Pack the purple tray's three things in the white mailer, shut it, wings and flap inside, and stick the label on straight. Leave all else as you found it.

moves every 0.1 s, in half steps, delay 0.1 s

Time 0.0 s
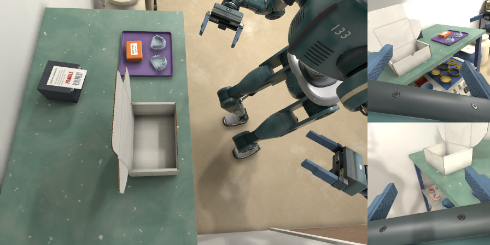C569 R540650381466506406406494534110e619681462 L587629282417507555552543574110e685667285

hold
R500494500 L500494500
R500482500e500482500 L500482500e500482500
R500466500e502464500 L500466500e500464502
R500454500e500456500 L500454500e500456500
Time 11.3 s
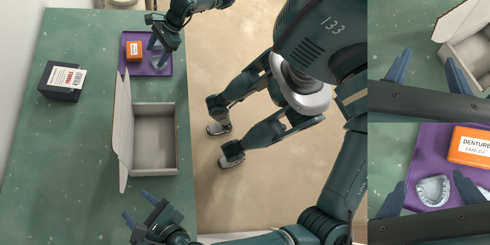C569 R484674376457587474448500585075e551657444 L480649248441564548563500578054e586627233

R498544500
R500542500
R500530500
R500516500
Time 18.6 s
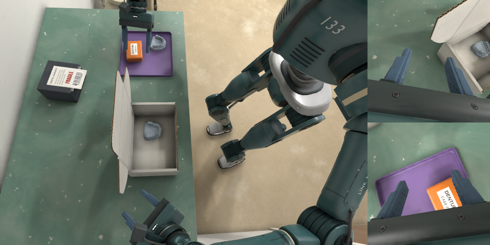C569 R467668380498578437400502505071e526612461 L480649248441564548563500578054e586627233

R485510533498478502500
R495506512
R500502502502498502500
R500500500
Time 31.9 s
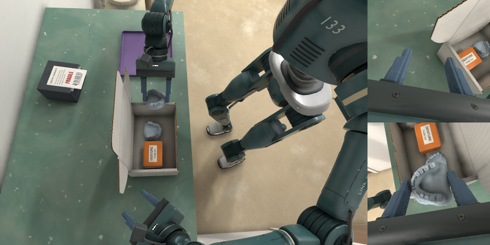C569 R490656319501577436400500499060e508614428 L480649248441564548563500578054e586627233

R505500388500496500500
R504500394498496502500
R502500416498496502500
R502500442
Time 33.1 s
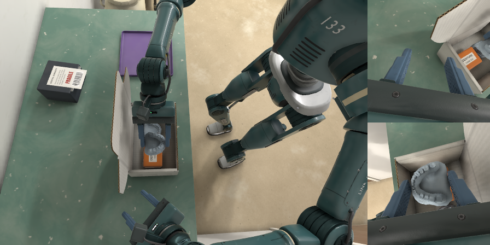C569 R492657286504576436400500495060e506615395 L480649248441564548563500578054e586627233

R491550489
R495560489
R497562492
R498552498
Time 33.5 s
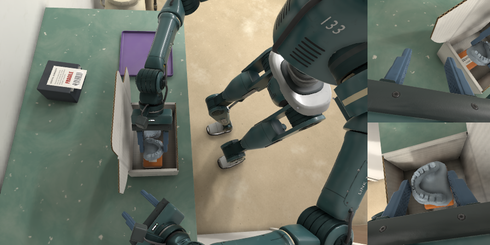C569 R490667284504576436400500494060e509620392 L480649248441564548563500578054e586627233

R498536500
R498522502
R500510500
R500504500
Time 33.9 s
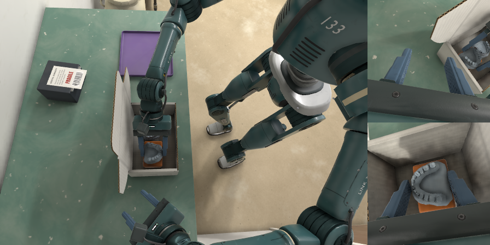C569 R490676283504576435400500495060e511625390 L480649248441564548563500578054e586627233

R500502500502500500510
hold
hold
hold
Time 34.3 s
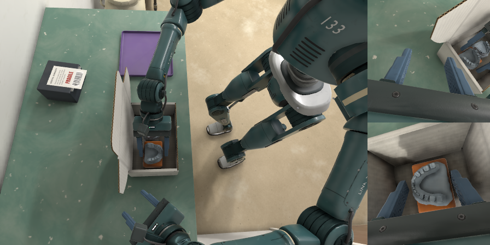C569 R490676283504577436400500495070e511625390 L480649248441564548563500578054e586627233

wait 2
R500488500
R502474500
R502452502
R503430506498500500465
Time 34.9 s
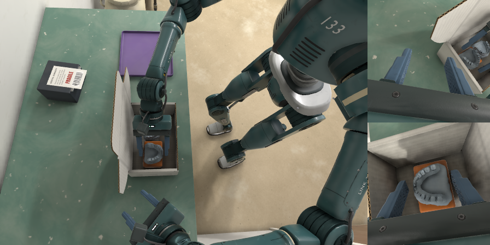C569 R490674283504577436400500495070e510623390 L480649248441564548563500578054e586627233

R504418518
R505416535498500500500
R503420555494500499500
R499426570e484468579
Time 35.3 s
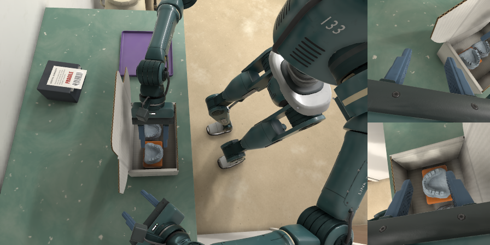C569 R491657287503576435400500495049e506616397 L480649248441564548563500578054e586627233

R496434582494498497500e491472590
R496438588492498497500
R495440592490500499500
R493438592490500499500
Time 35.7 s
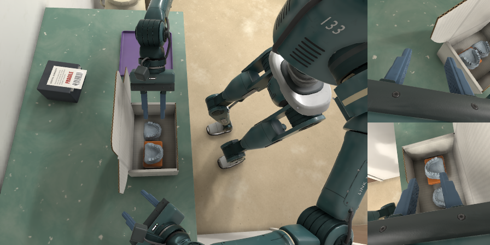C569 R490642305504573431400500495035e505610417 L480649248441564548563500578054e586627233

R488440585492500497500
R481440574492498497500
R467440555488498499500
R450442535486500499500
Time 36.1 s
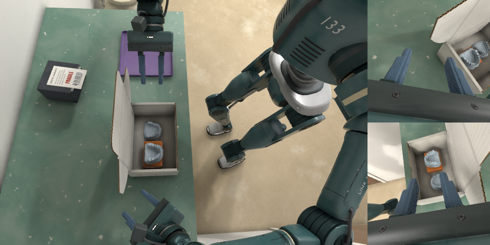C569 R488628324504567426400500495035e508607435 L480649248441564548563500578054e586627233

R435442512484500498500
R424444493484500498500
R433456486486500499500
R453470487490500499500
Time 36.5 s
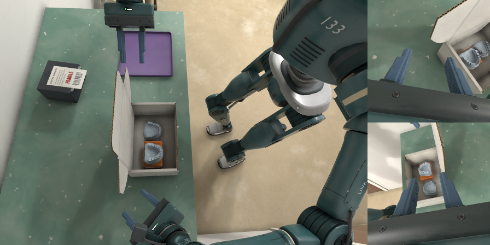C569 R475615327505558419400501494035e508606435 L480649248441564548563500578054e586627233

R475484492
hold
hold
hold
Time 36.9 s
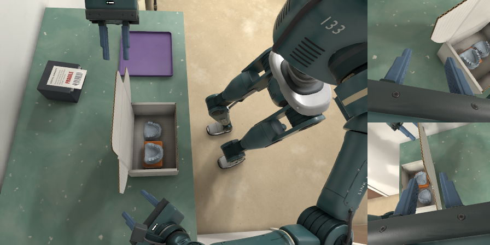C569 R468611325506555416400501494035e507605430 L480649248441564548563500578054e586627233

R500504498
R503510492500500502500
R506516482500498504500
R506520476
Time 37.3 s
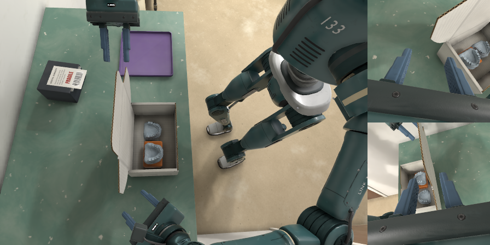C569 R469612324505555416400500494035e507606430 L480649248441564548563500578054e586627233

R505522472500498502500
R503522472
R502516476
R502508484
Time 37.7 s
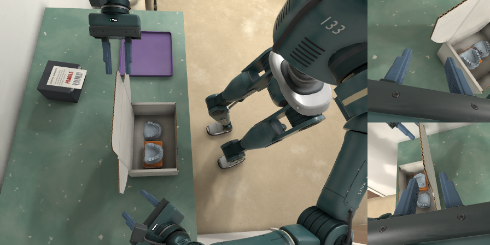C569 R470617318506555416400498492035e506608427 L480649248441564548563500578054e586627233

R501504494
R500502498
hold
R500500500500500500465
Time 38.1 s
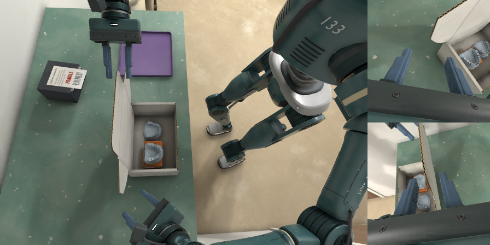C569 R470618317505555416400498493035e506608425 L480649248441564548563500578054e586627233

hold
hold
hold
hold
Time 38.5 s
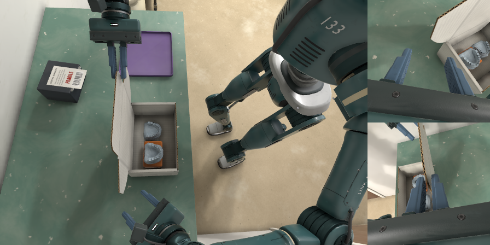C569 R470618317505555416400498493006e506608425 L480649248441564548563500578054e586627233

hold
hold
hold
R504500500499500510500
R510502501498500522500
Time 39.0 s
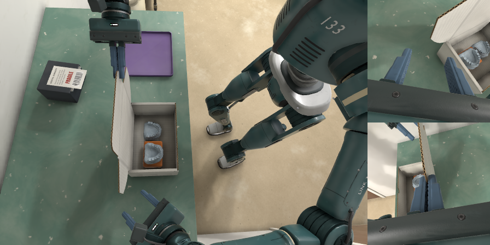C569 R470618317505555416400498493002e506608425 L480649248441564548563500578054e586627233

R516506502496500540500
R522508502497500556500
R524514502496498566500
R524518502495498570500
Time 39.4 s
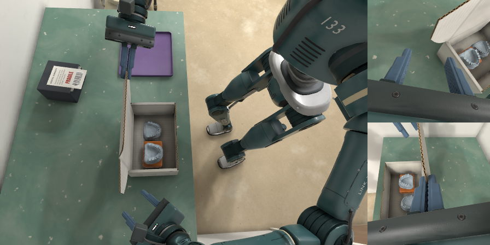C569 R474619317487551415407465494002e507609431 L480649248441564548563500578054e586627233

R524524502495500572500
R524528502495498570500
R520532500495498568500
R516534500496498566500
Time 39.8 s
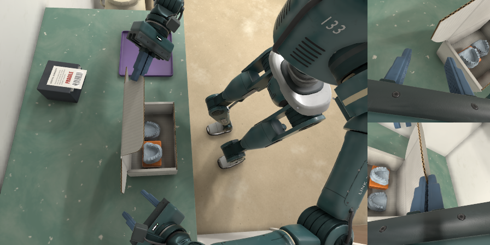C569 R479622318463533413439421496002e512614439 L480649248441564548563500578054e586627233

R512532497499498556500
R509530495500498546500e543586492
R505528494498498540500e564612480
R500530498498500544500e588628466
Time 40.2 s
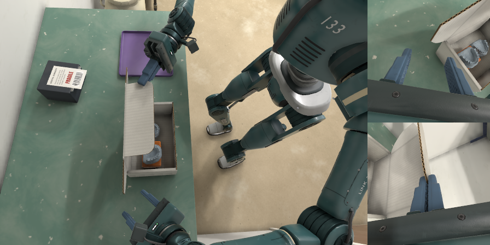C569 R481626318454512412478403499002e520632439 L480649248441564548563500578054e586627233

R498536500497500554500e596612463
R494540499496502564500e583580472
R490540499496502566500
R486540501498504566500
